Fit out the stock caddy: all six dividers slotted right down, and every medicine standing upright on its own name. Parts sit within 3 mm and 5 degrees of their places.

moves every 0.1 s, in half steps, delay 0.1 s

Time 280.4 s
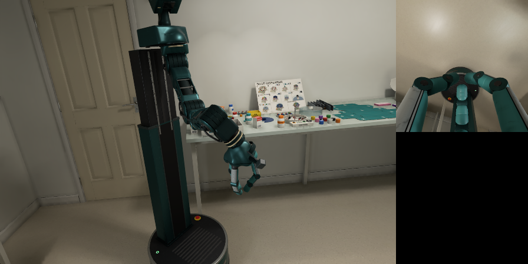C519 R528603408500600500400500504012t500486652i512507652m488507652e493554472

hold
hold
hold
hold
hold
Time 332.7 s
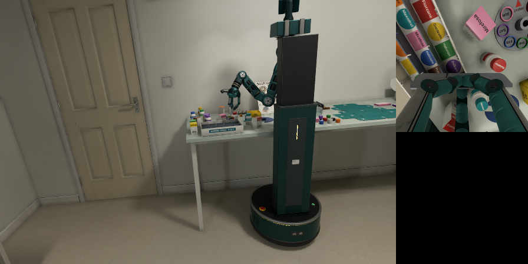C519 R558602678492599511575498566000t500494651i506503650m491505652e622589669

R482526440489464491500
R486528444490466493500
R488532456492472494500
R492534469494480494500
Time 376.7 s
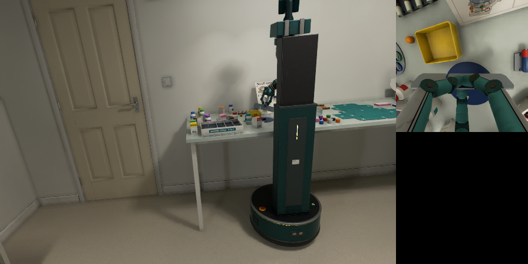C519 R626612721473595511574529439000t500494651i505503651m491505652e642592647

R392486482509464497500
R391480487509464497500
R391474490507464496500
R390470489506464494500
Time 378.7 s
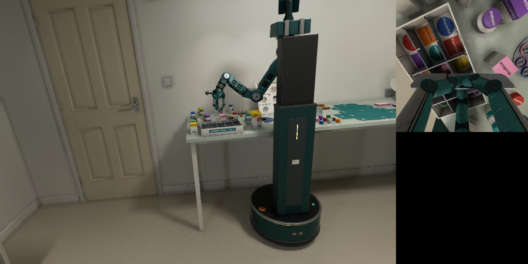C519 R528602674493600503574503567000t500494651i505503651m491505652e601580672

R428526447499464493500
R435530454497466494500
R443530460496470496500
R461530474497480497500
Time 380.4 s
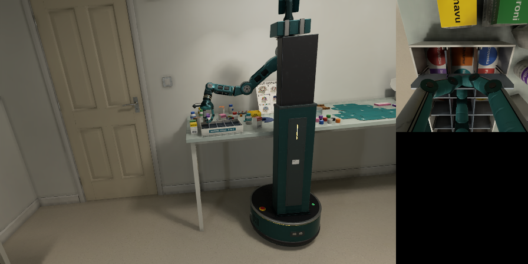C519 R508618659500600500547500588000t500494651i505503651m491505652e582564667

R500536500
R501530501
R501520501
R501510501
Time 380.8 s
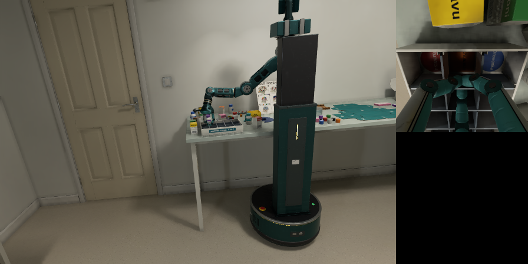C519 R508626659500600500547500588000t500494651i505503651m491505652e582564667

hold
R501504501
hold
Rt500519488i475486480m526485480
Rt500507497i491495495m510494495
R500502500t500499500i501500500m499500500
Rt500499500
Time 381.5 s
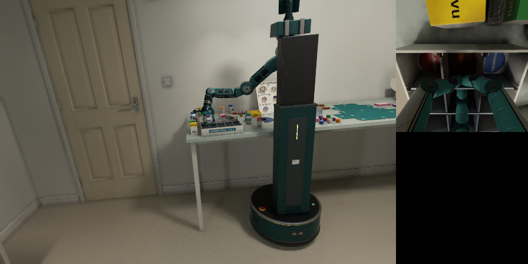C519 R508627659500600500547500589000t500493652i506503652m490506652e582564667

Rt500499499i501501499m499500499
Rt500498499i502501499m499501499
Ri503502500
R503498503m499501500
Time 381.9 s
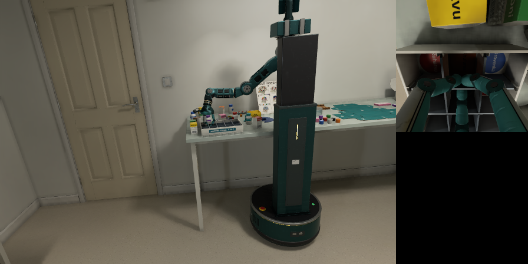C519 R508627658500600500547500589004t500490651i507504651m488507652e582564667

R503476503t500499500i504502501
R501452504i504502501m501500500
R501430510500502500500
R501422521500508500500t500496500i504502500m499501500
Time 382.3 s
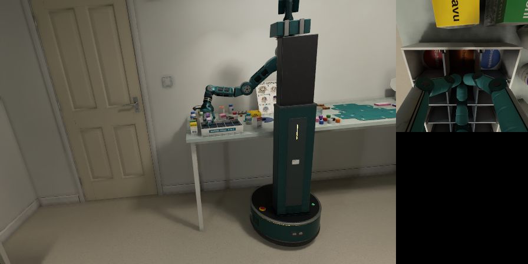C519 R508620659500600500547500588008t500489651i510506651m488507652e583565667

R499434545500518500500t500489501i508505500m493504500
R497454569499528499500t500484502i513507501m488507501
R498476585499532499500t500482501i515509501m485509500
R499492592500534500500t500482501i516509501m484509501
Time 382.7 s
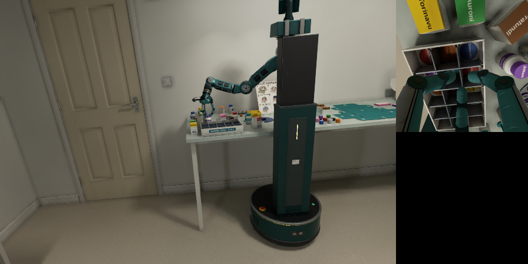C519 R508607670500600500560500580030t500476652i520512652m480512652e582564672

R499502592500536500500t500487500i513507500m488507500
R498506590500536500500
R498510590501536499500
R498512590503536500500
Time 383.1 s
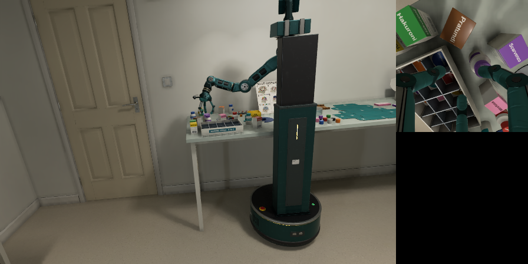C519 R507608690500600499579500561062t500460653i534520652m466519653e583562680

R498512590501536501500
R499512589501536501500
R500508575500530500500
R500506555500522500500
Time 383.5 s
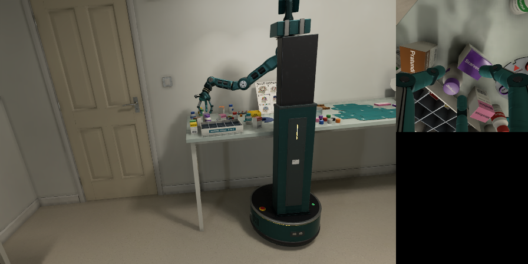C519 R507611710500600500592500538064t500460653i535520652m466520652e583559688

R499502531
hold
R500500500501500501500
hold
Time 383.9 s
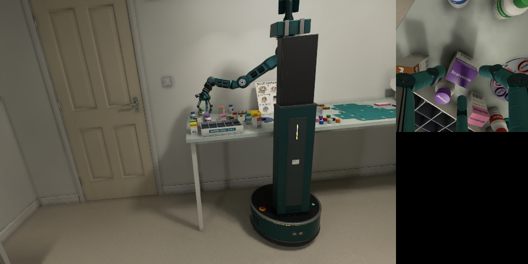C519 R506611715500600500595500532064t500460653i535520652m466520652e582556692

hold
R499510499
R499522499
R499532499500498500500
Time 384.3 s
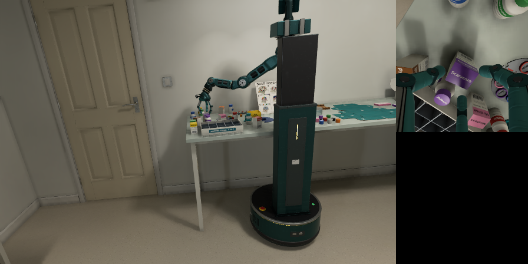C519 R506613715500600500595500532064t500460653i535520652m466520652e582556692

R500536500t500503500i498499500m502499500
R500528500t500505500i496498500m504497500
R501514501t500505500
R500504500t500505500i496498500m504497500
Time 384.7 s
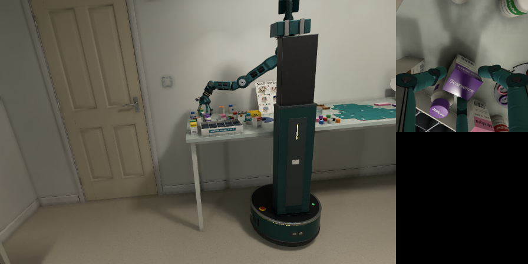C519 R506619715500600500595500532057t500464653i533519652m468518652e582555692

Rt500505500i496498500m504498500
Rt500505500i496498500m504497500
Rt500505500i496498500m504497500
Rt500503499i497498499m504498499
Rt500506497i492495497m508495496
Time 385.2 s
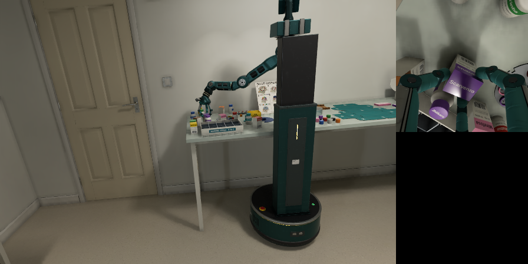C519 R506620715500600500595500532049t500469653i530517653m472516653e582555692

R501496499t500509496i487493495m513493494
R501474499m513493495
R501448499
R506420494
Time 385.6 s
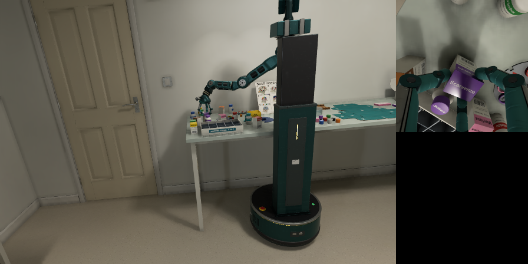C519 R506616715500600500595500532046t500471652i528516652m473516652e582556692

R513402488500498500500t500506498i488493496
R523406475501496499500
R535422461500492497500m512494496
R549456445499490499500i487493496m512494496
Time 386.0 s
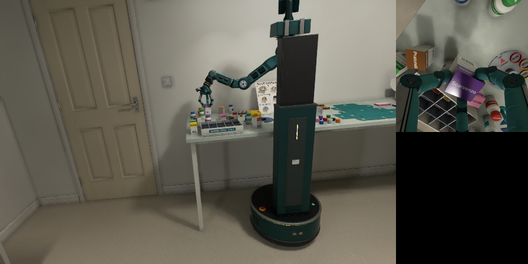C519 R510597711500600501594500534045t500472651i528516652m473516652e584558690

R561486434499488499500
R568508424499486499500
R571518421499486499500i487494496m513494496
R574522418499486499500i487494496m513494496
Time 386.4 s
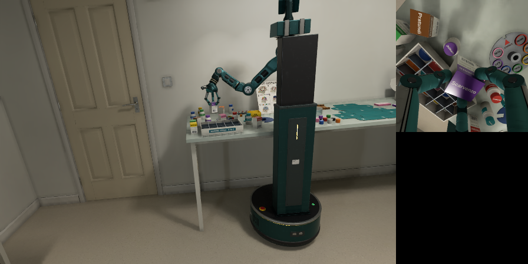C519 R523594697499600500590501543044t500472651i528516652m473516652e591569684

R574522418499484499500i487494496m513494496
R574522418500484497500i487494496m513495496
R574524418500486497500i487494496m513495496
R573524417499486499500i487494496m513495496
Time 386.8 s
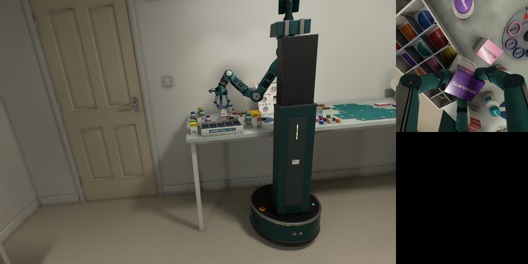C519 R539598680499600501585500552045t500472651i528516652m473516652e603580675

R571520421499486499500i487494495m513495495
R561516434499488499500i487494495m513495495
R545514449499490499500i487495496m513495496
R523508472i487495496m513495496
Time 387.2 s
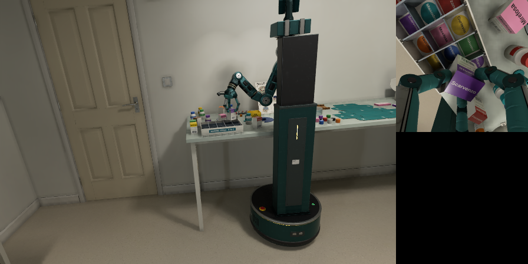C519 R554602664499600501580500560044t500472651i528516652m473516652e616588667

Ri486495496m513496496
Rt500505499i486495496m514496496
Ri486495496m514496496
Ri486495495m514496495
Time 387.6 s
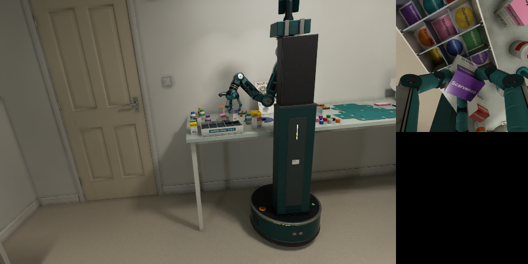C519 R556603662500600500579500561045t500472651i528516652m473516652e619589665

R501490499i486495495m514496495e500490500
R501476499i486495495m514496495e500476500
R500460500i486495495m514496495e497462500
R500448500i486495495m514496495e493456501
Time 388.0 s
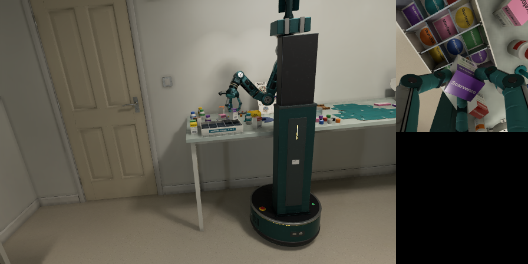C519 R556599662500600500579500561044t500472652i528516652m473516652e619586665

R500450500i486496495m514496495e494456503
R500456500i486496495m514496495e497458500
R500460500i486496495m514496495e500458500
R500458500i486496495m514496495e500458500
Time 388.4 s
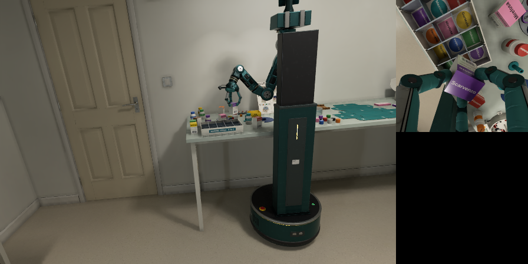C519 R556589662500600500579500561044t500472652i528516652m473515652e618577665

R501460501i486496495m514496495e500458500
R500468500i486496496m514497496e506462500
R500484500i486496496m514497496e509474497
Ri486496496m514497496
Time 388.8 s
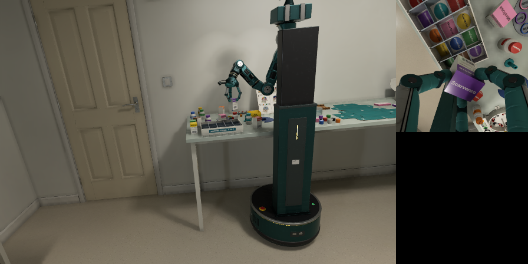C519 R556581662500600500579500561044t500472652i528516652m473516652e618568665

Ri485495495m514496495
Rt500504498i485495495m515497495
Ri485496495m515497495
Ri485496495m514497495
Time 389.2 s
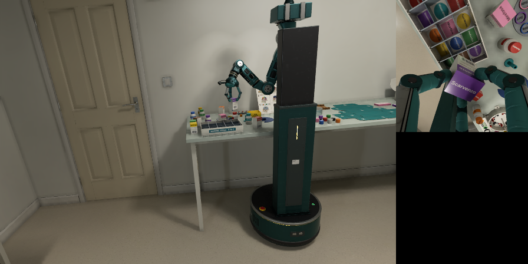C519 R556581662500600500579500561045t500472651i528516652m473516652e619567665

Rt500504499i485496495m514497495 B499500497
Ri486496496m514497496 B496500492
Ri486496496m514497496 B492500484
Ri486496496m514497496 B488500477
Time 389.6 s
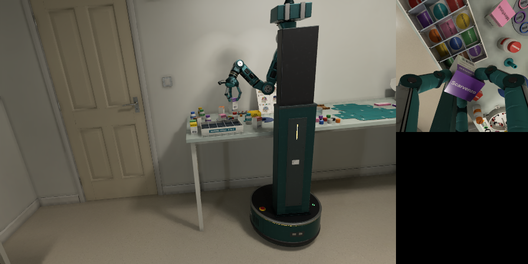C519 R556581663500600500580500560045t500472652i528516652m473516652e619567665

Ri485496495m515497495 B485500470
Ri485496495m515497495 B481501463
R500500500i485496495m515497495 B478501456
Ri485496495m515497495 B475501451
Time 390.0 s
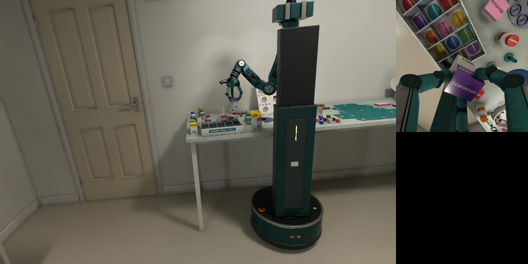C519 R559581664500600500585500552045t500472652i528516652m473516652e621567661

Ri485496496m515497496 B473501447
R501498499i485496496m515497496 B470502441
Ri485496495m515497495 B467502435
Ri485496495m515497495 B465502431
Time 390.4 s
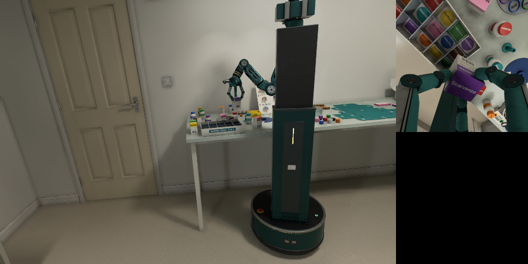C519 R563581667500600500593500537045t500472652i528516652m473516652e624567653

R499500499i485496495m515497495 B463503428
Ri486497495m514498495 B461503424
Rt500503499i486497495m515498495 B459503422
Ri486497495m515498495 B459503421
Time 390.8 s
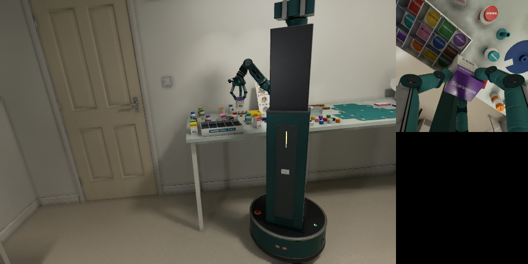C519 R570581668500600500599500515045t500472652i528516652m473516652e626567642

Ri485497495m515498495 B458503418
Ri485497495m515498495 B458504417
Ri486497496m514498496 B457504415
Ri486497496m514498496 B457504416
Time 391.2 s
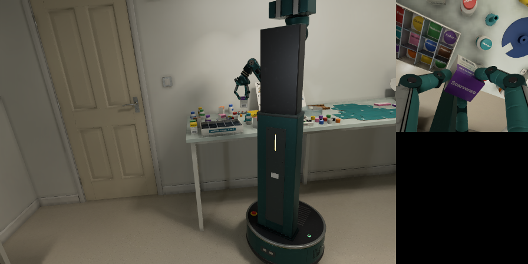C519 R578581668500600500599500490045t500472652i528516651m473515652e625567628

Ri485497496m515498496 B458504419
Ri485497495m515498495 B458504420
Ri485497495m515497495 B459503422
Ri485497495m515497495 B460503424
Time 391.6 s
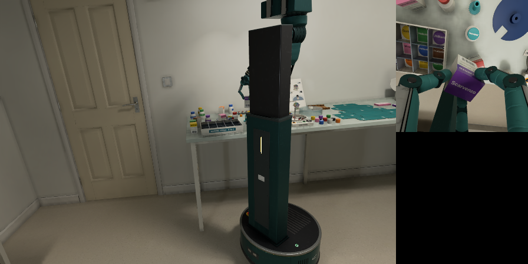C519 R585581666500600500594500465045t500472652i528516651m473515652e621567616

Ri485497496m515498496 B462503426
Ri485497496m514498496 B464503429
Ri485497496m515498496 B467503435
Ri485497495m515497495 B469503439
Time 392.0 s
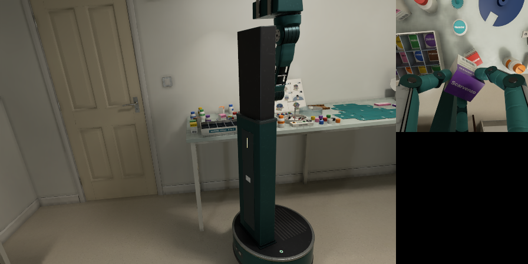C519 R590581663500600500584500445045t500472652i528516651m473516652e614567605

Ri484497495m515497495 B471502445
Ri485497495m515497495 B473502450
Ri485497495m515498495 B477502455
Ri485497495m515498495 B480502461
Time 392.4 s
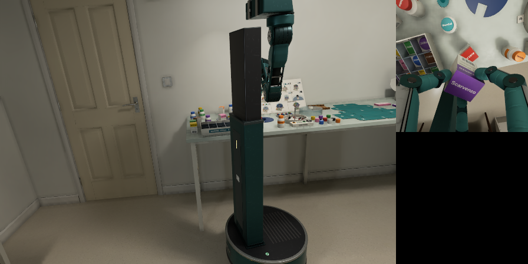C519 R594581660500600500573500432045t500472652i528516651m473516652e608567599

Ri485497496m515498496 B483502469
Ri486497496m514498496 B487501475
R500500500i486497496m514498496 B491501482
Ri485497495m515497495 B494501487
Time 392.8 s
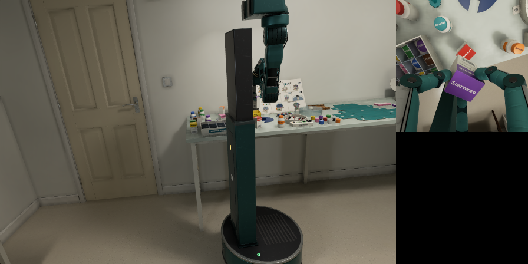C519 R596581658500600500567500426045t500472652i528516651m473516652e603567595

Ri484497495m515497495 B496501493
Ri485497495m515497495 B494501503
Ri485497495m515498495 B485501518
Ri485497495m515498495 B473500538
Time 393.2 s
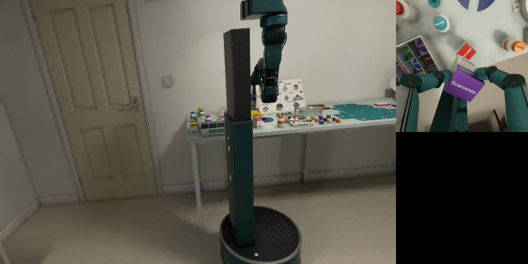C519 R594581657500600500566500425045t500472652i528516651m473516652e601567595

R490498501i485497496m514498496 B462499558
R484498501i486497496m514498496 B453498571
Ri485497496m514498496 B448497578
R494500497i485497495m515497495 B447496581
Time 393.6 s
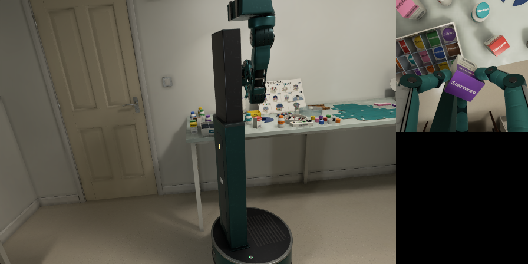C519 R563581656500600500576500435045t500472652i528516651m473516652e583567595

R500500497500498500500i485497495m515497495 B450496576
R506498497i485497495m515498495 B455496567
R507498499i485497496m514498496 B464497554
Ri485497496m514498496 B476498537
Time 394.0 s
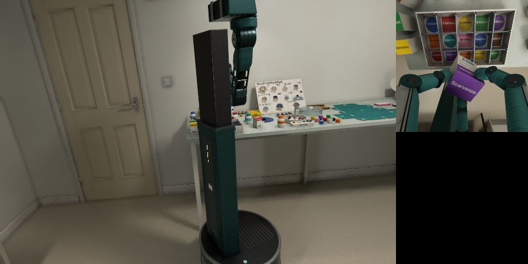C519 R524581648500600500588500453045t500472652i528516651m473515652e555567592

R507500502i485497496m515498496 B488498519
Ri485497495m515497495
R513500505i485497495m515497495
Ri485497495m515497495
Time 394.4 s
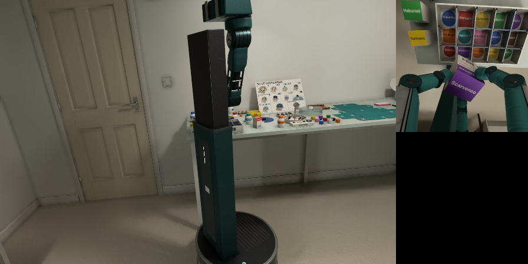C519 R516581645500600500591500458045t500472652i528516651m473516652e547567590

R500500500500502500500i485497495m515498495
Ri485497496m515498496
Ri486498496m514498496
Ri486498496m514498496
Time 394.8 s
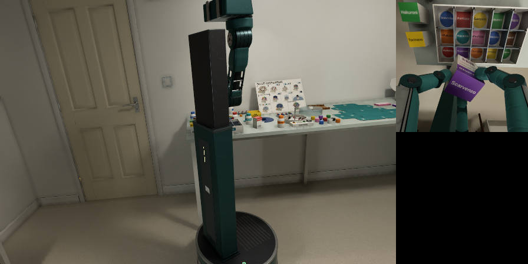C519 R517581645500600500590500456045t500472652i528516651m473516652e547567590

Ri485497495m515497495
Ri484497495m516497495
Ri485497495m515497495 B500500500
R499508499500494500500i485497495m515498495
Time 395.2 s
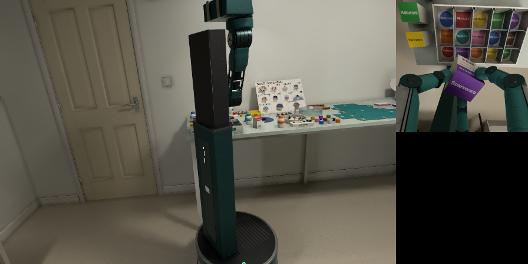C519 R517581645500600500590500456045t500472652i528516651m473516652e547567590

R499520499500488500500i485497495m515497495
R501534499500480500500i486498496m514498496
R501544499500472500500i486498496m514498496
R503550500500468500500i485497496m515498496
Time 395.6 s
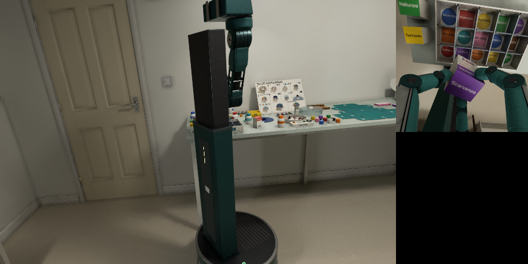C519 R517587645500600500594500467045t500472652i528516651m473516652e548568588

R503550500500468500500i485497495m515497495
R501550499500468500500i485497495m515497495
R499548499501468501500i485497495m515497495
R500542500501472501500i485498496m515497496
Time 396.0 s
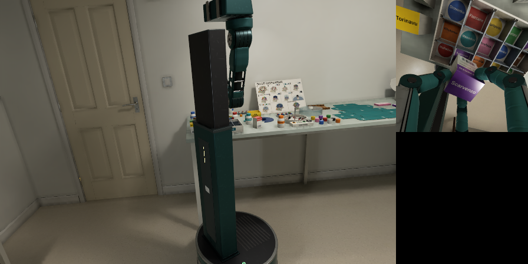C519 R517598645501600500600499491045t500472652i528516651m473516652e549568586

R501532499500480500500i486498496m515497496
R501518499500488500500i485498496m515497496
Ri485497495m515497495
Ri485497495m515497495
